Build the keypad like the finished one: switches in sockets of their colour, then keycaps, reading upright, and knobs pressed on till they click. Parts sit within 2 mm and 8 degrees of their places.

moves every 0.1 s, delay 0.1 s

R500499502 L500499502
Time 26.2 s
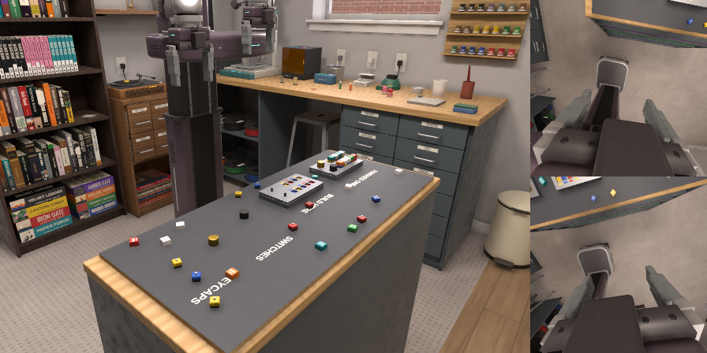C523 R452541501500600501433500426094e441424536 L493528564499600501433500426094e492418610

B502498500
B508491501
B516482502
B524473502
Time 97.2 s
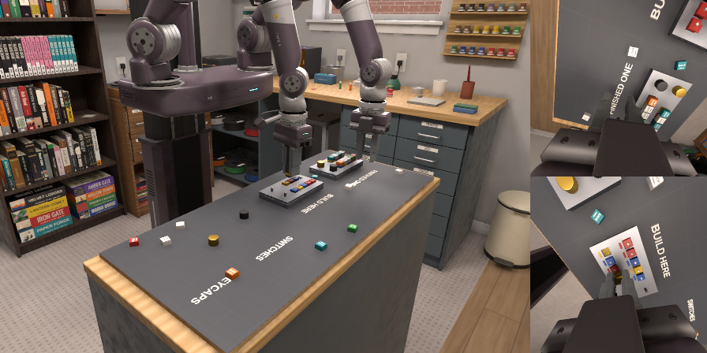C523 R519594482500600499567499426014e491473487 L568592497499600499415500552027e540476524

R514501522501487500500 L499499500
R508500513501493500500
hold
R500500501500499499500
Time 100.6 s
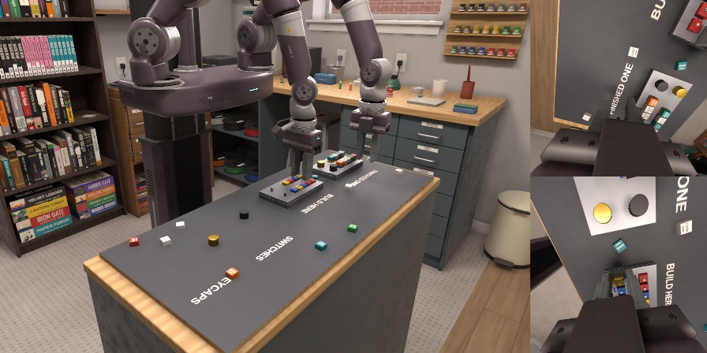C523 R523601488500600500576500435027e495479491 L568592497499600499415500552027e539476524

R499494500
R499491500
R499490499 L498499500
R499491493500504500500 L495499496
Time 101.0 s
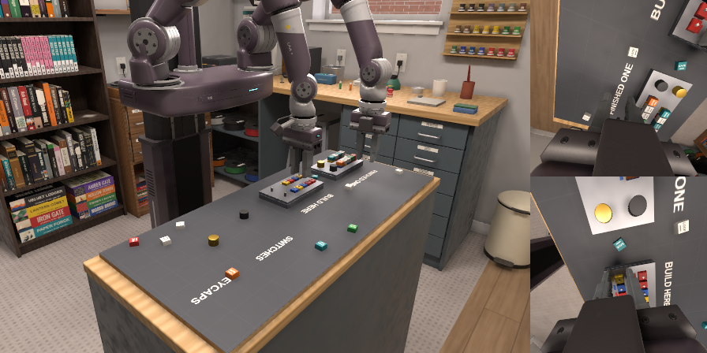C523 R523598488500600500576500435027e494477491 L568592496499600499415500552027e539476524

R500494485500509500500 L490499490
R501497472500518500500 L482501480
R502498458500525500500 L476504473
R502499445500533500500 L474508471
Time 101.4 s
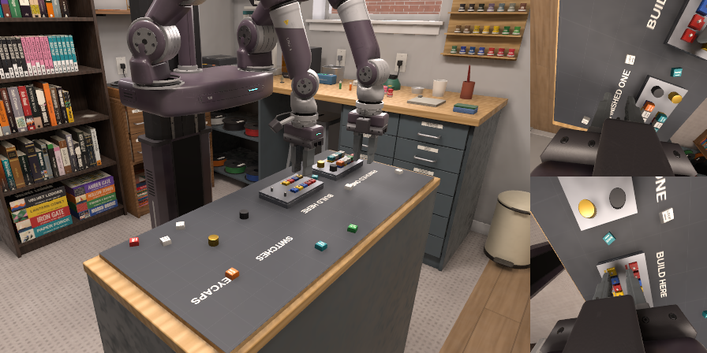C523 R524596480500600500563500423027e493476483 L563592491500600500415500552027e535477519

R502499437500538499500 L476511474
R502499434500540499500 L483511481
R503499433499541500500 L489509489
R503499434499541500500 L495504496
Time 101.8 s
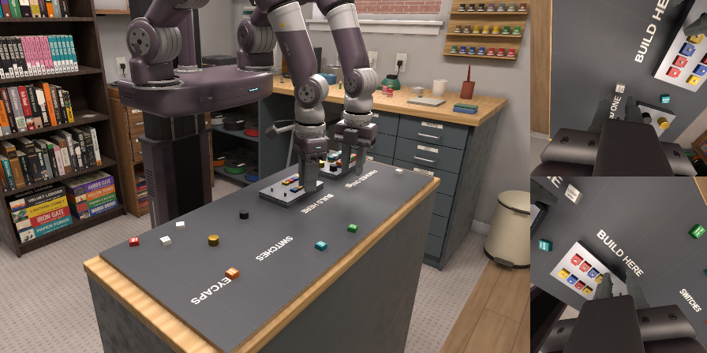C523 R525596454500600501515501401027e491480467 L555597481500600500415500552027e532482513

R503499434499541500500
R503499436499539500500 L499499501
R503499438499537500500
R502500449499532500500
